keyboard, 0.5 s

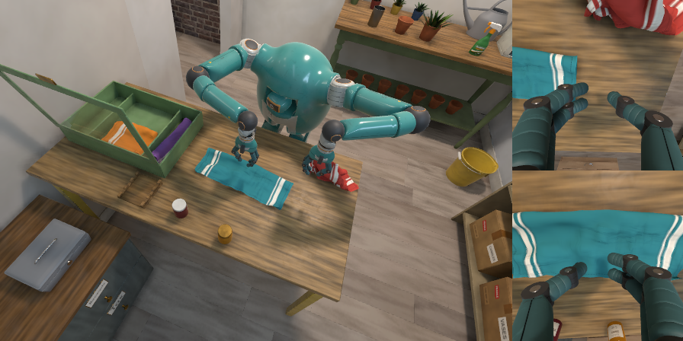R 36 899 687, 1 100 0, 93 -1 -36, 26, tips 0 -22 145, 12 21 147, -12 21 147. L 311 837 603, 0 100 0, 93 0 -36, 24, tips 0 21 146, 12 -20 146, -12 -20 147. Base. Camera 1021, 8 81 58, 100 -9 0

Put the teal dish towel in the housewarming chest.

R> f42 s3 e2 z27 thumb 0 -13 0 index 0 13 0 middle 0 13 0
